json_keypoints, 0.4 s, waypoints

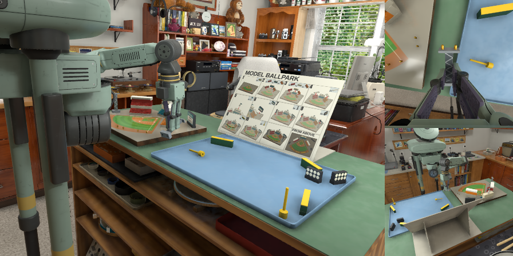R 541 34 89, 10 1 -99, 18 -98 0, 13. Base. Camera -66 -699 349, 67 69 -27, 73 -68 5
{"arm": {"points": [529.4, 32.3, 207.9, 538.3, 50.2, 88.4, 544.3, 17.6, 88.6]}, "base": [0.0, 0.0, 0.000]}

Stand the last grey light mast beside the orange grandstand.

{"arm": {"points": [510.8, 86.6, 202.9, 562.5, 86.0, 93.7, 554.8, 58.9, 93.8]}, "base": [0.0, -0.1, 0.000]}
